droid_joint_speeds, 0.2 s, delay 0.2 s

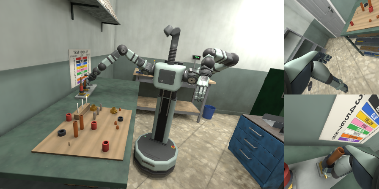R joints 135 34 -31 85 27 -9 64, 406 -677 62, 30 -12 -95, -39 -92 -1, 31, tips 12 18 104, 20 61 105, 5 61 105, -8 36 47. L joints 151 49 50 110 65 -8 -33, 505 266 242, 0 0 -100, -100 0 0, 81, tips 13 10 103, 18 -89 104, 3 -89 105, -11 -90 102. Torso joints 706. Base. Camera 1244 234 455, -87 -35 -34, -41 91 11

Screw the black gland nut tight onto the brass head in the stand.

[0.53, 0.34, -0.69, 0.20, -1.41, 0.52, -1.77, 0.56, 0.000, -0.010, 0.000, 0.001, 0.016, 0.001, 0.000, 0.014, -0.004, 0.000, 0.000, 0.000, 0.00, 0.00, 0.00, 0.00, 0.00, 0.00, 0.01, 0.00, 0.000, 0.000, 0.000, 0.000, 0.000, 0.000, 0.000, 0.000, 0.000, 0.000, 0.000, 0.000, 0.000, 0.000, 0.000, 0.00]
